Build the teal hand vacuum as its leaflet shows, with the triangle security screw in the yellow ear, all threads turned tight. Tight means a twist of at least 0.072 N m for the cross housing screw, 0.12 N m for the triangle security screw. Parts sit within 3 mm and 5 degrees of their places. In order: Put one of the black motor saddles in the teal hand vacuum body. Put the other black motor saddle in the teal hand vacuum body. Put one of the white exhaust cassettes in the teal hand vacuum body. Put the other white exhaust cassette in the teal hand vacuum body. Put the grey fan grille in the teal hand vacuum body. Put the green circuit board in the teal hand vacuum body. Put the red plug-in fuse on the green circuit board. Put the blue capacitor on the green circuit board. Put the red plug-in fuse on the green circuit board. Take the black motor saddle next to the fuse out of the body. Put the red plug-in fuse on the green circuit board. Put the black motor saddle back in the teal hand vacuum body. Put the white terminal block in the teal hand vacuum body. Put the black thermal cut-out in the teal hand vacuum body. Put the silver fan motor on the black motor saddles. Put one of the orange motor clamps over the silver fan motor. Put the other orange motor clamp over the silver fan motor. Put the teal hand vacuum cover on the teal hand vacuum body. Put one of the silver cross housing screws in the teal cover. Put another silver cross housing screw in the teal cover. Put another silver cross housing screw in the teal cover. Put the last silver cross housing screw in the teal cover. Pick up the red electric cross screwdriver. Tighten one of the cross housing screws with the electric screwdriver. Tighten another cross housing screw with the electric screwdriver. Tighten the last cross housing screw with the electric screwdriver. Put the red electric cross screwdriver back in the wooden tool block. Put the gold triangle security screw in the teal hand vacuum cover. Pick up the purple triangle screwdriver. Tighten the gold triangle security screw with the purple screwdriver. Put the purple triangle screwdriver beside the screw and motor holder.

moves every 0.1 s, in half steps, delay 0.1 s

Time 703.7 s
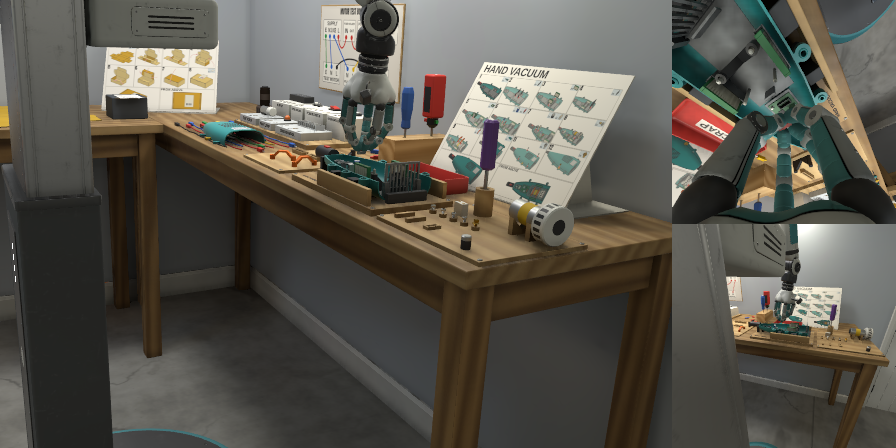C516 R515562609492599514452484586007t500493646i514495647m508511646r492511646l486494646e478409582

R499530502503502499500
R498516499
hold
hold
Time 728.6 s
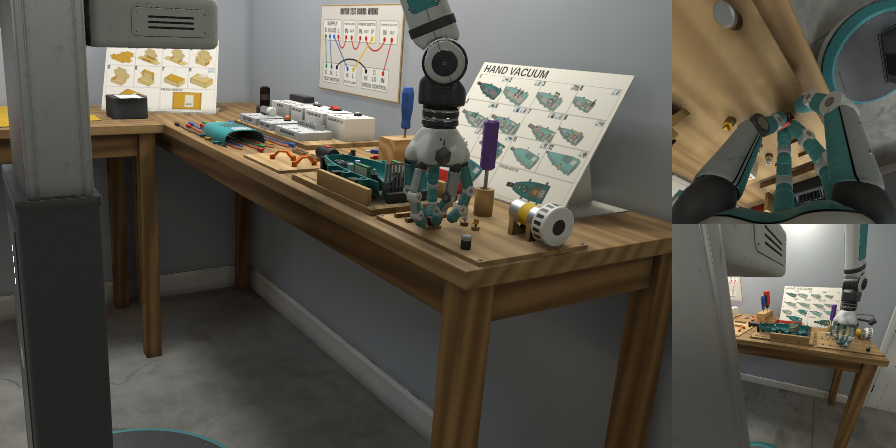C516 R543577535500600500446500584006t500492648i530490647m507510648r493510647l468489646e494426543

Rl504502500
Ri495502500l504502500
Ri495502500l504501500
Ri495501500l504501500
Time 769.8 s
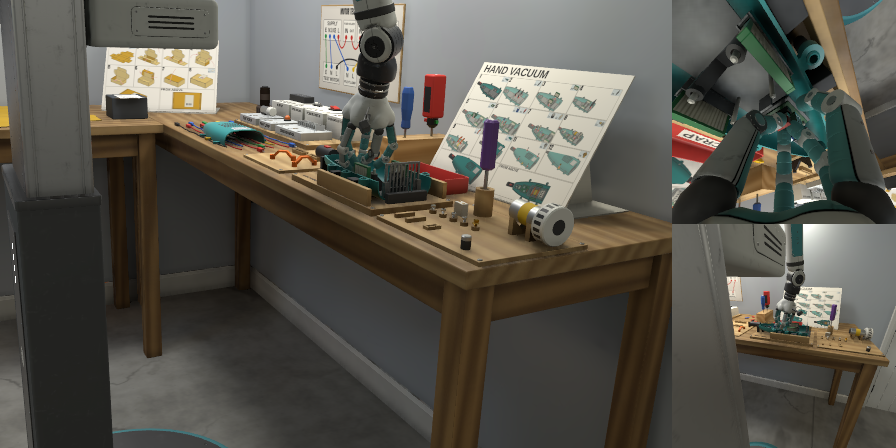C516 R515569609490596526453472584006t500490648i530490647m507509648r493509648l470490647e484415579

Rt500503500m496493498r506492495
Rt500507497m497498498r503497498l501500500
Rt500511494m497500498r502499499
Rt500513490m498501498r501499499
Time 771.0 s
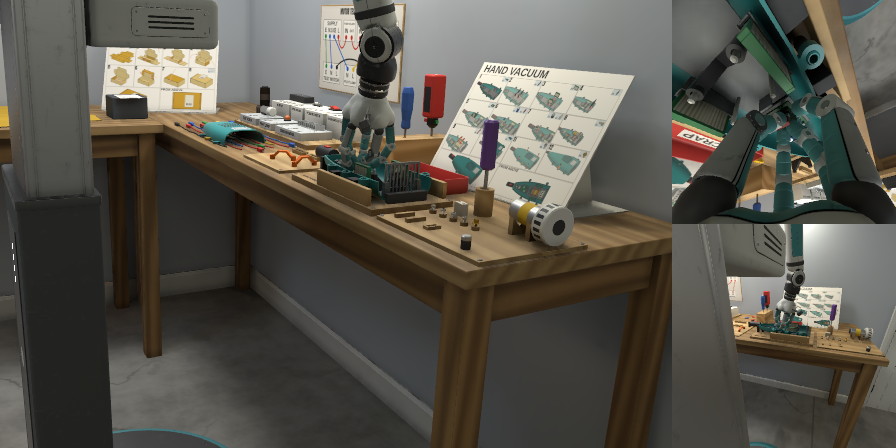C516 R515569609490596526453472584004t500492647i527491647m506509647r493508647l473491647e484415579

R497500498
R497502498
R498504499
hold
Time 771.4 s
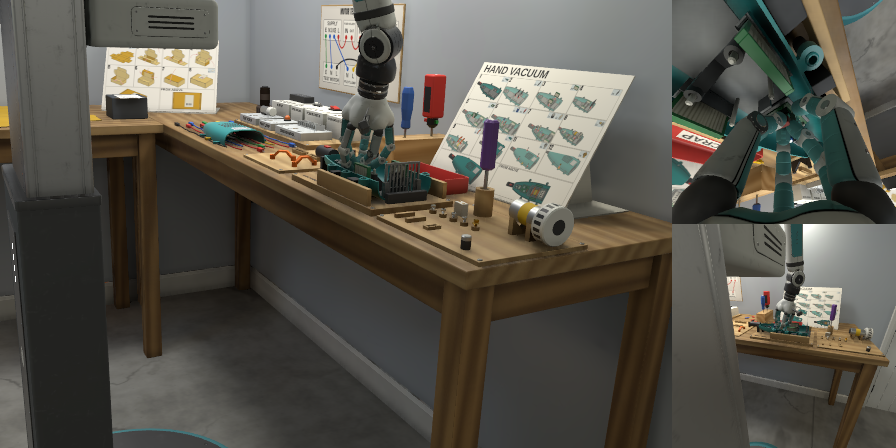C516 R514570609490596526453472584004t500492647i527491647m506509647r493508647l473491647e484415580

hold
Rt500501499m498496499r504497499
Rt500501498m497494498r506496498
Rt500502497m497494499r508495497
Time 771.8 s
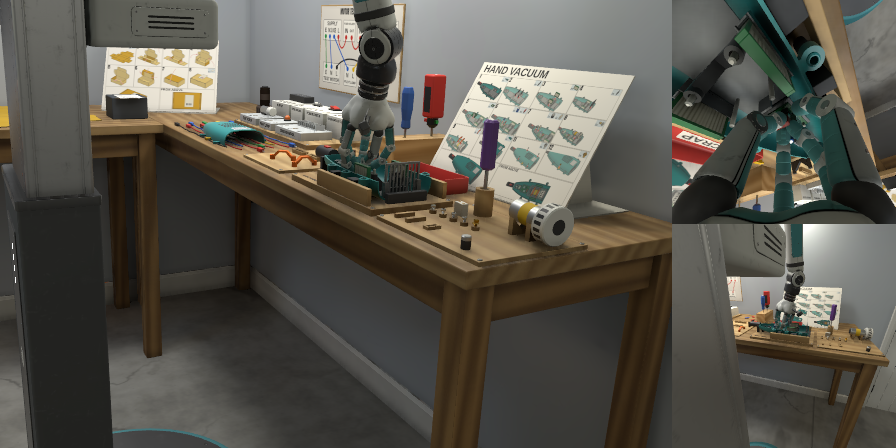C516 R515570609490596526453472584005t500490648i527491647m506508648r494508648l473491647e484415580

Rt500505496m496493497
Rt500508495m497497498r503498498
Rt500511495m498499498r501499498
Rt500513495m497499498
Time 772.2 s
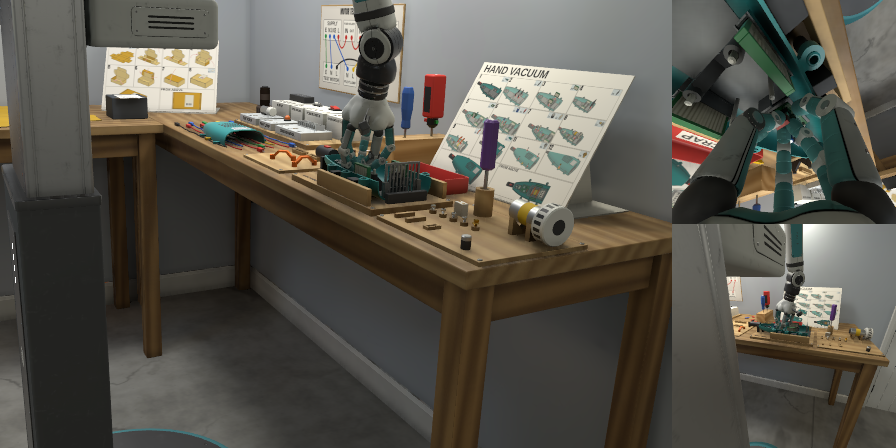C516 R514570609490596526453472584004t500490646i527491647m507507648r494508648l473491647e484415580

Rt500512497i494502501m496500498r502497497l506502501
Rt500512497m495498497r504494496
Rt500511496i494502501m494496496r506491494l507502500
Rt500509495i493502499m493493494r507488493
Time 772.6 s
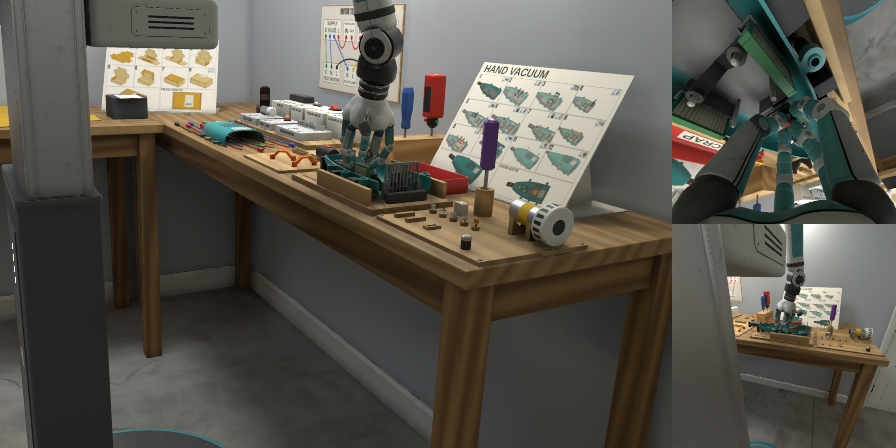C516 R515570609490596526453472584005t500493648i522493648m506510648r494511648l478493648e484415579

Rt500506493m491489492r506487493l503501499
Rt500498497m492489492r505487493
hold
hold
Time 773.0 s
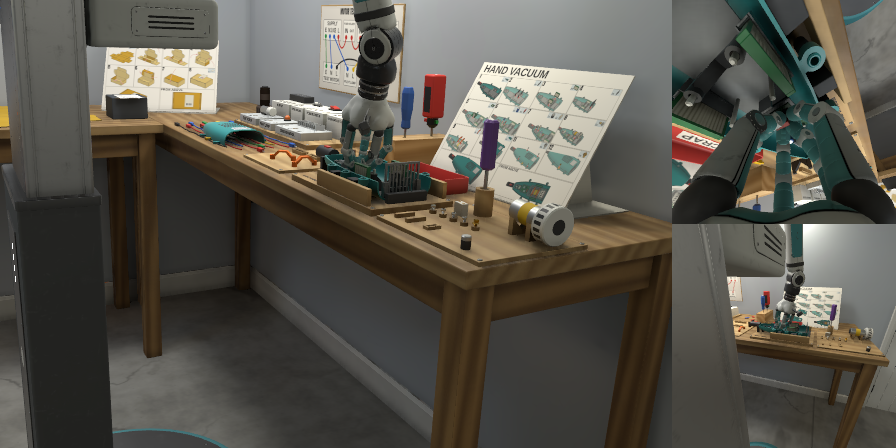C516 R514570609490596526453472584004t500488648i518494647m505506646r493505647l480493647e484415580

Rt500506499m500500501r502501500
Rt500511497m500501501
Rt500511498
Rt500514495m498499499r503499499
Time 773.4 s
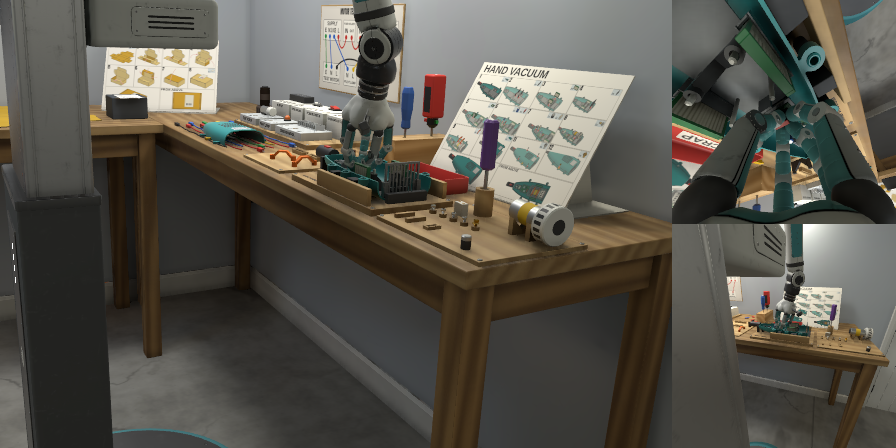C516 R514570609490596526453472584005t500491648i517494647m506509648r493508648l480494647e484415580

Rt500515493m497496498r505497497
R498500499t500505496m500500499r501500499
Rt500494499m501500499r498501499
Rt500493500m503502500r496501500
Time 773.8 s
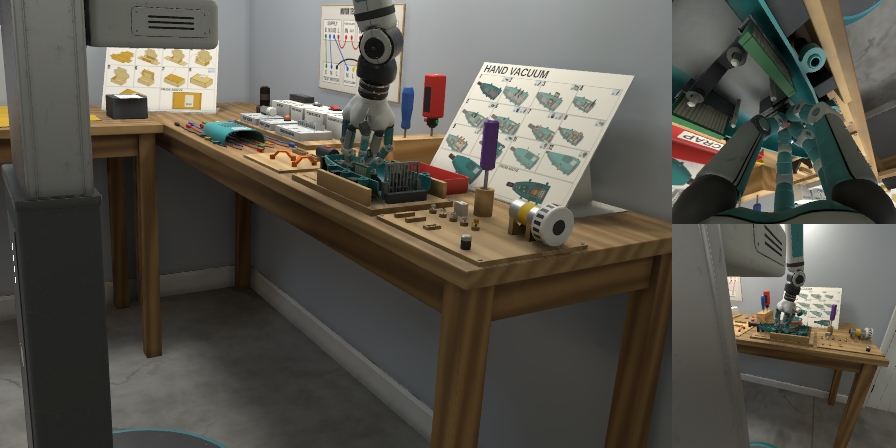C516 R515570609490596526453472584007t500491648i517494647m506510648r493511648l481494647e484415579

Rt500493499m504502500r497500500
Rt500493500m504503501r499500500
Rt500498501m504504502r501499500
Rt500501502m502504503
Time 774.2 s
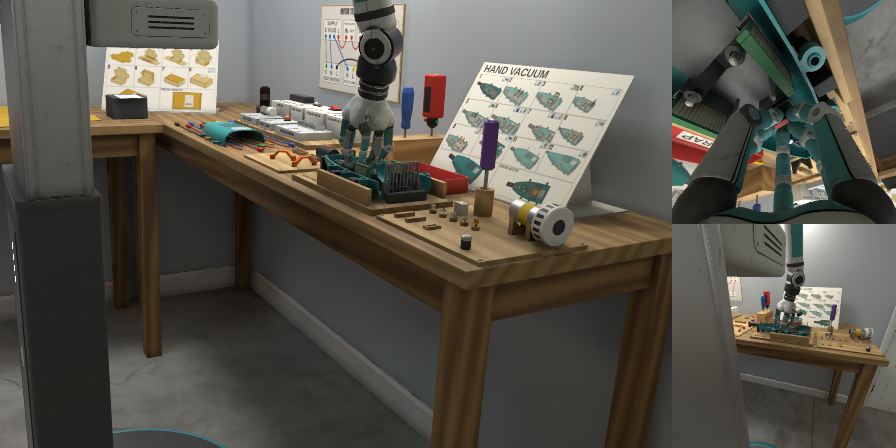C516 R515570609490596526453472584014t500483648i517494647m509510647r490511648l481494647e484415580

Rt500503501m499502502
Rt500503500m496501501r501500500
Rm495501501
Rm495502501
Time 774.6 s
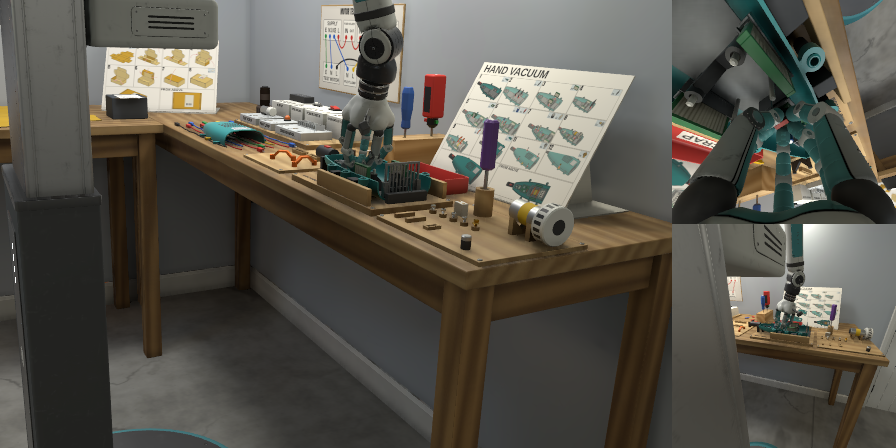C516 R514570609490596526453472584010t500486649i517494647m506509648r491510648l481494647e484415579

Rm497503501
Rm500504501
Rm502506501
R498496499500498500500m504506501
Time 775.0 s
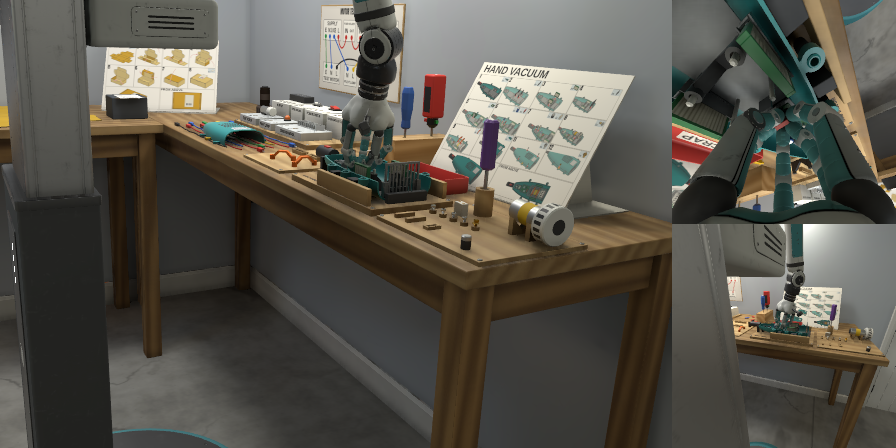C516 R515570609490596526453472584009t500487649i517494647m505510648r491510648l481494647e484415579

R498494499497498501500m505505501
R497494501491498499500m506505501
R499496502486500496500m506503501
R498496503484500495500m504501502
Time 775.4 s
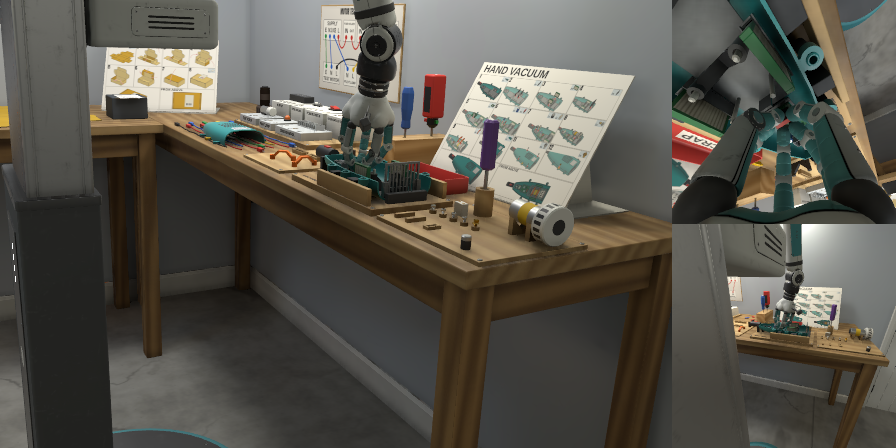C516 R515569609490597520452478585013t500487649i517494647m509513647r492511648l481494647e483414581

R498496503484500495500m500497501
R498498503485500493500m496495499
R498498503490500494500m493497499
R497498501495500497500m492498499
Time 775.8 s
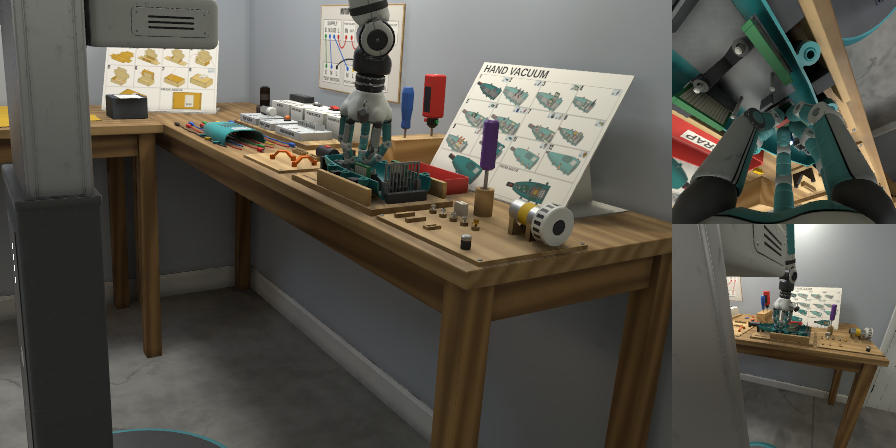C516 R514569610494599510451489586010t500487649i517494647m508508647r492511648l481494647e480413586

R499498497m498502500
Rt500501499m502503500r500501499
Rm505505501r500502499
Rm504504500r499503499
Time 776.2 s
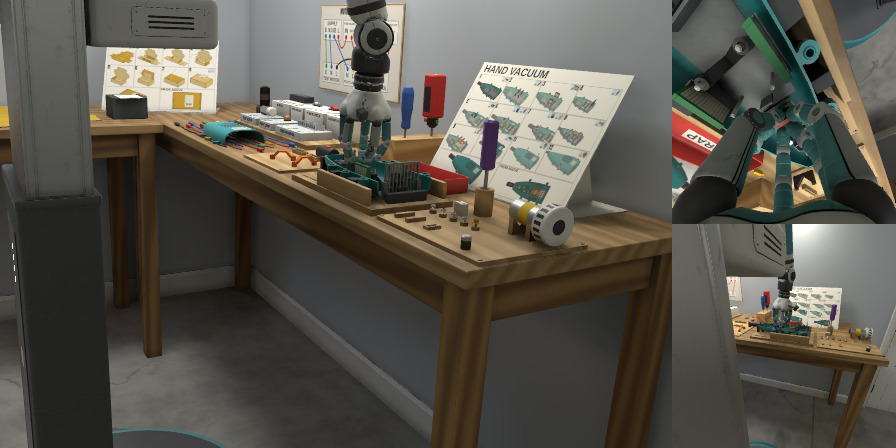C516 R514569610495599509451489587010t500488648i517494647m507510647r491511648l481494647e480413586

Rt500500499m504505500r499502499
Rt500505499i497501500m498496500r503496499l503501500
Rt500506499i495502500m497496500l505502500
Ri495502500m497496500
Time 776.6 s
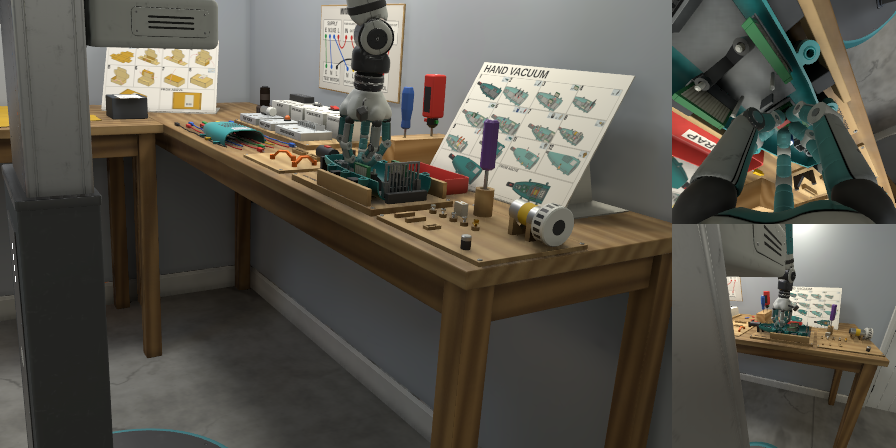C516 R514569610495599509451489587008t500491647i516495647m507510647r492511647l482494647e480413586

Rt500500499m499499499r501499499l505502499
Rt500505497i494502496m495494496r504494496l506502497
Rt500510494i487504492m491488492r508488492l512504493
Rt500515491i482506487m488483487r512483487l518506488
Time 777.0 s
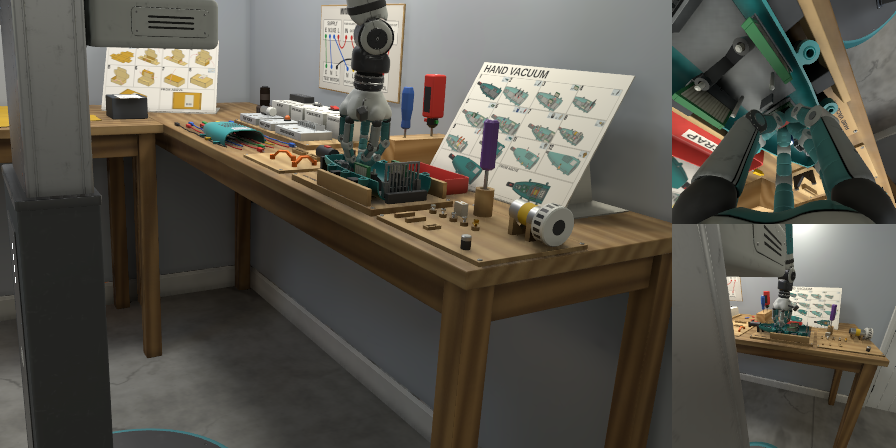C516 R514569610495599509451489587005t500492647i514495647m506509647r493510647l484495647e480413586

hold
Rt500513492i483505489
Ri484504491r510485489l512507493
Ri485502492l513506492
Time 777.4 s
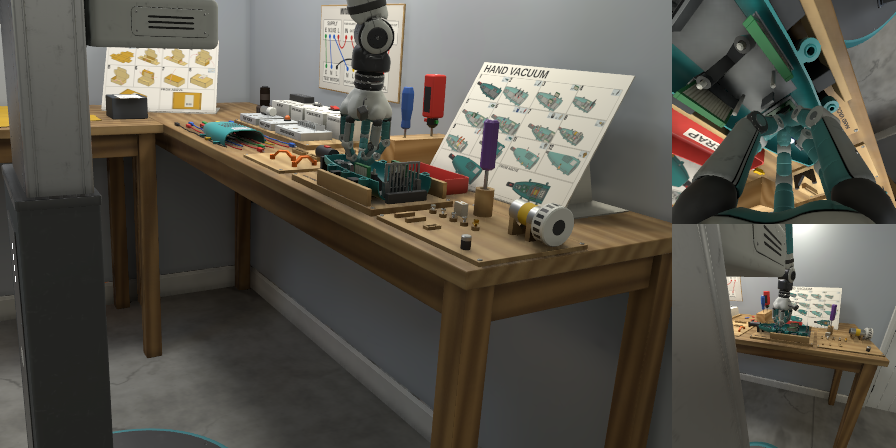C516 R515568610495599509451489587002t500494645i512498645m505508646r494508646l487495645e480413586

hold
hold
R495504497t500515490i480504487m486479483r514481484l518509487
Rt500527477i465509468m478467462r523469464l533514469
R493506496t500537462i455512445m472460438r528461440l543517446
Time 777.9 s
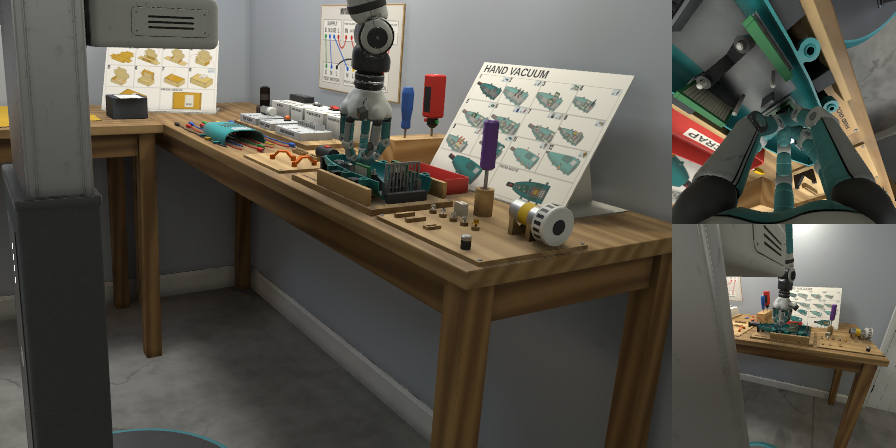C516 R515568610495599509451489587001t500494645i512498645m505508646r494508646l487495645e480413586

Ri455513444r528462440l544516444
R495508497i455512443r528462439
R494508494
R494508494l544517443
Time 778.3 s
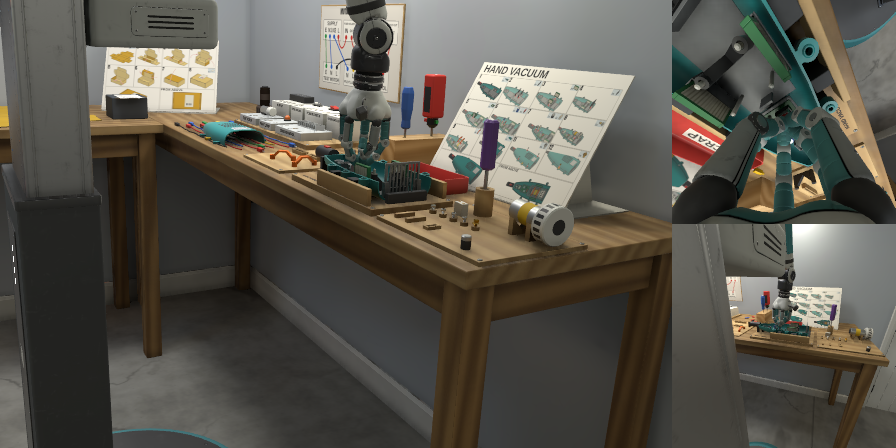C516 R514569610495599509451489587000t500497643i511499644m504506645r495507645l487494645e480413586

R493510496
hold
hold
hold
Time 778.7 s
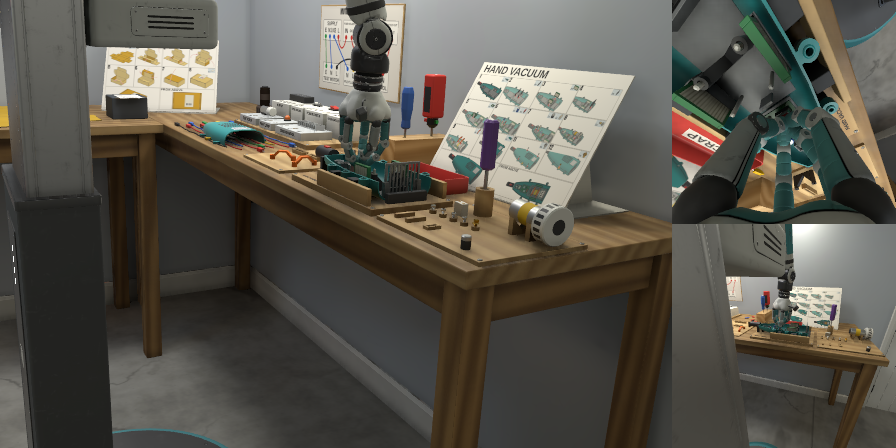C516 R514569610495599510451489587000t500497643i511499644m504506645r495507645l487494645e480413586

R493510496
R491512495
R491514495
R490518496
R490520496
R491518495
R490520494
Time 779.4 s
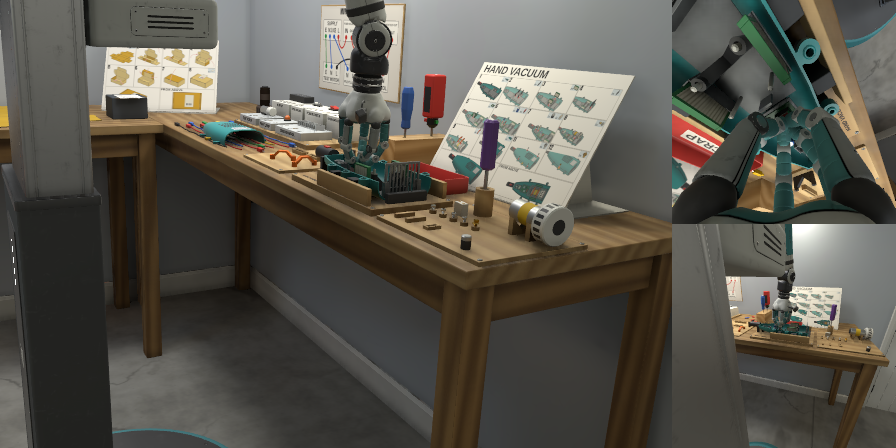C516 R514570610496599510451489587000t500497643i511499644m504506645r495507645l487494645e480414586

R490524494
hold
hold
hold
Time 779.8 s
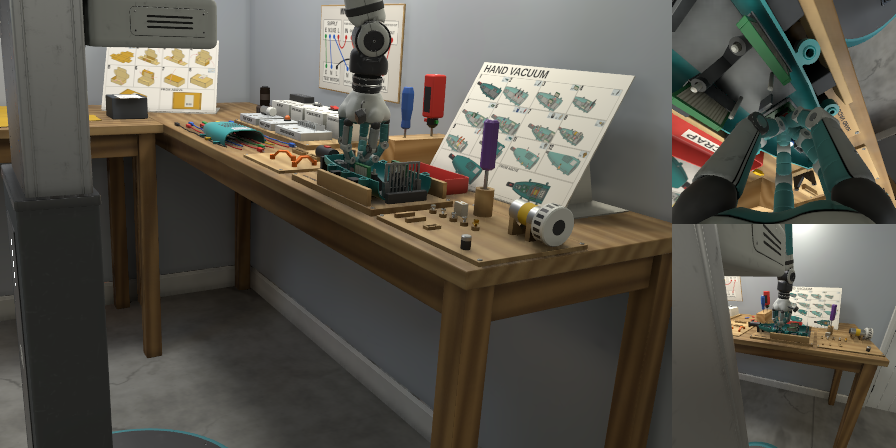C516 R514570610496599510451489587000t500497643i511499644m504506645r495507645l487494645e480414586

R491516495t500531470i458511452m474464448r527464448l542516452
R493510496t500527476i461510461m476467457r524467458l538514461
R495502497t500523482i466508470m479471467r521471467l533513470
R495496497t500518487i472506478m483476475r518476476l527511478
R497490498t500513491i479504485m487481483r514481483l521508485
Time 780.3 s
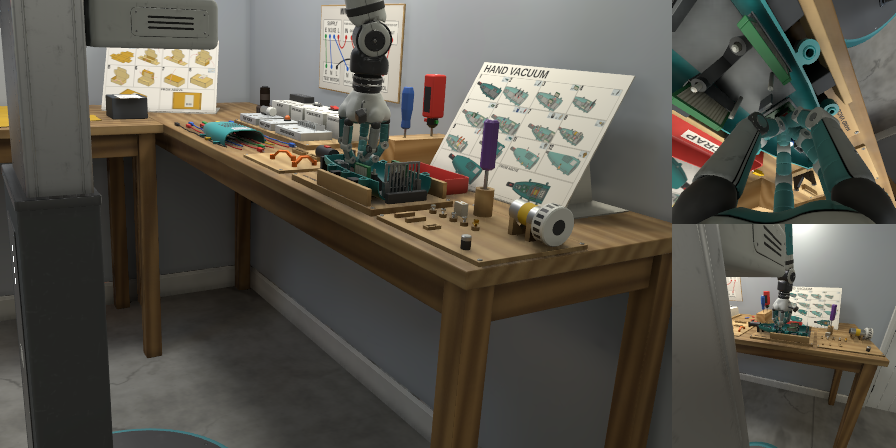C516 R514570610495599510451489587000t500497644i511499644m504506645r494507645l487494645e480414586

R499486497t500510494i483503489m489485487r511485487l516507489
Rt500506496i488502493m492489492r508490492l510505493
Rt500505497i489502494m493490493r507491493l509505494
Ri490502494m493491493r507492493
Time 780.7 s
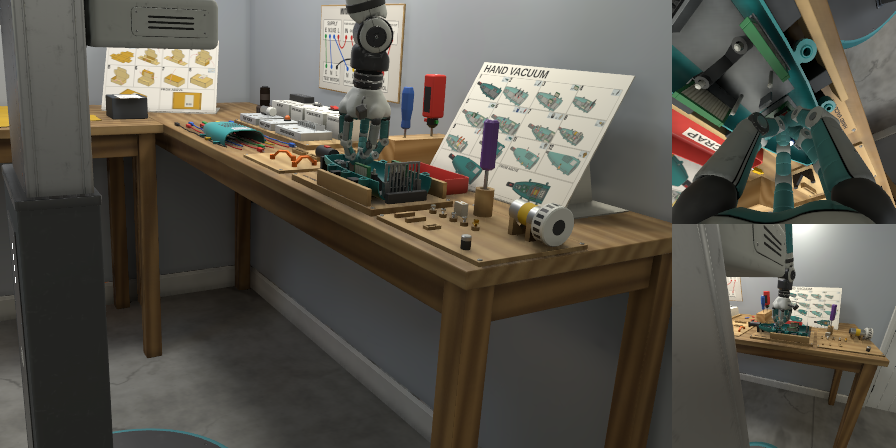C516 R514568610495599509451489587000t500496644i512498645m505507646r494507646l488495645e479413586

Rt500506496i489502493m492490492r508491492l510504494
Rt500507495i487503492m492489491r509490491l511505493
R498498499t500492502i500499502m503503501r499503501l500501502
R499494497t500488502i503498502m505506501r497506501l497500502
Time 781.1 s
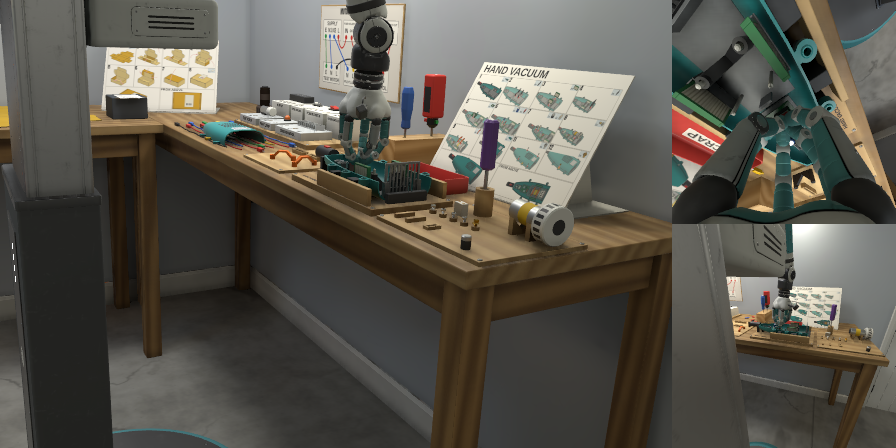C516 R514568610495599509451489587000t500496644i512497645m505507646r493507645l488495645e479412586

R499490497t500485502i506497501m506509501r495509501l494499501
R499488497t500486502i508497500m507510501r494510501l492498500
R499488497t500489501i509497500m506509501r494509501l491497500
Rm505506500
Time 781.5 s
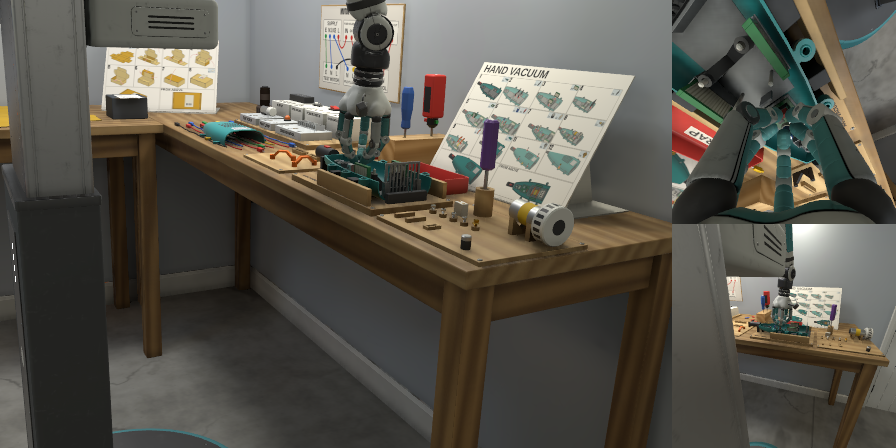C516 R514566610495599509451489587023t500480647i518494646m511515647r488516646l482494646e478411585

Rr498503500l496499500
Ri502499500
hold
Rm500501500
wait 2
R499502497500502496500t500504500i497501500m498497500r502497500l503501500
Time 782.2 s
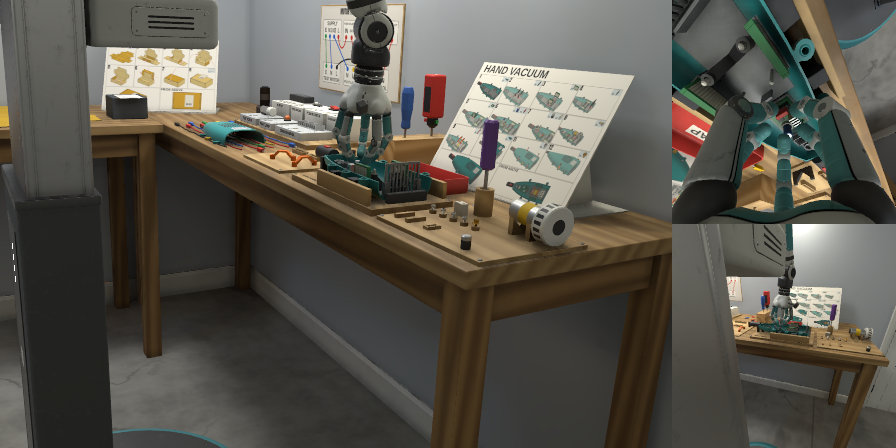C516 R514566610495599509451489587034t500475647i524492647m515520647r485520647l476492646e478411585

R499506497501502491500t500508500i493502500m496494500r504494500l506502500
R498506499500502488500t500511500i490503500m494492500r506492500l509503500
R498504499500502488500t500511500i489504500m493491500r507490500l511504500
R498504499t500506500i495502500m497496500r504495500l505502500
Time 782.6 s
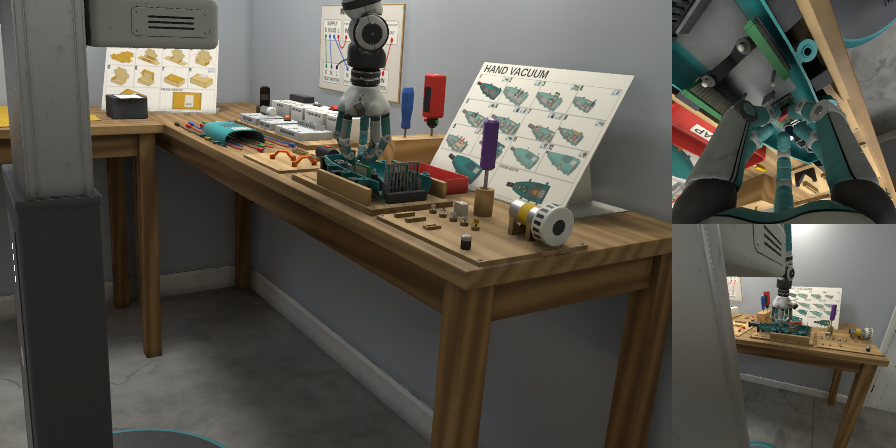C516 R514567610501600509452492587020t500483647i517494647m511515647r489514647l482494647e478411586

R501504498502500497500t500504499i494502499m496495499r504495499l505502499
R499504497502500497500t500505498i494502497m497495497r504495497l505502497
Rt500512493i484505490m490487490r510487490l515505490
R498500499t500501500i498500500m499498500r501499500l503501500
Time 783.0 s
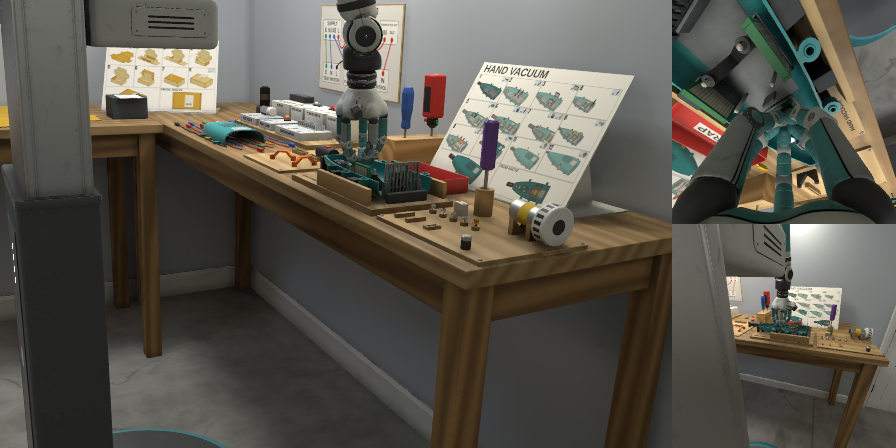C516 R515568610504599510452493587006t500489646i511497646m507510646r494509646l488496646e478411586

Rt500501499i497501499m498498499r502498499l502501499
R499502497t500501499i497501499m498498499r502497499l503501499
Rt500500501i499500500m499499500r500499500l502500500
Rt500500501r500500501
Rr501500500
Rr501499499
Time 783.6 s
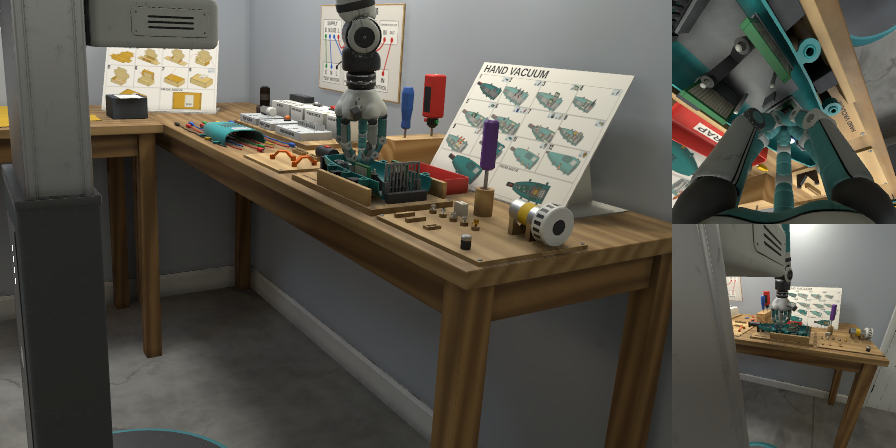C516 R515568610504599510452493587008t500489647i511497646m507510647r493509647l488496647e478411586

Rr501499499
hold
R498504499
R498508499
R497510498i499499500
R497510498i499499501
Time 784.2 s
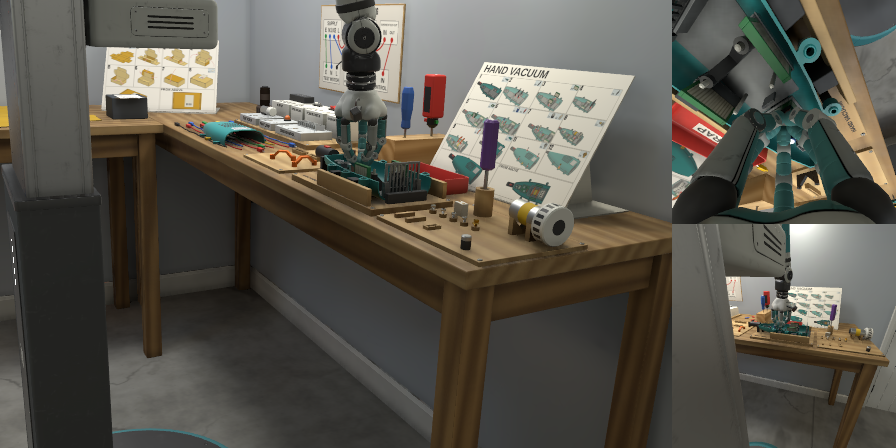C516 R515569610504599510452493587007t500489647i510497646m506509647r493509647l488496647e478412586

R495512497m500499500l502501499
R495514497m501499500
R494516499
R494516499i502498502m502498500
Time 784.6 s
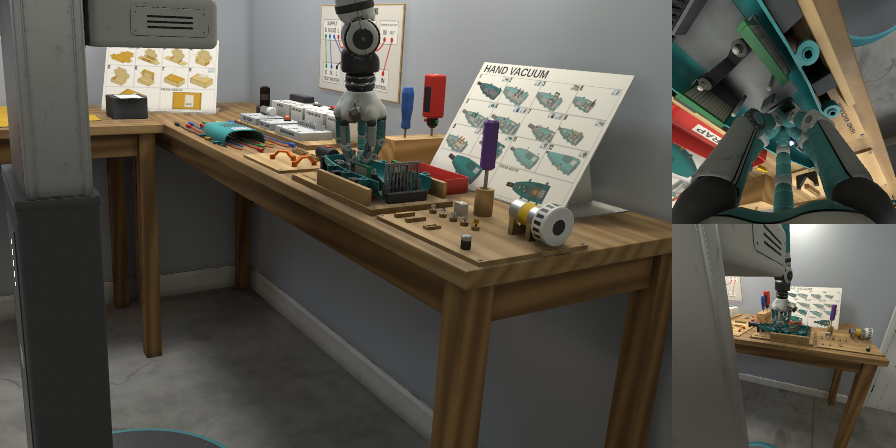C516 R514569610505599510452493587007t500489647i508497645m505509646r492509648l488496647e478412587

Rt500501499
Rt500500499i504498503m502498501
hold
Ri505499503m503499501
Ri506499504m503499501
Ri507499504
Rt500498499i510498504m504501501r501501499l500500499
R497510498t500495499i515497504m507505501r499504499l496499499
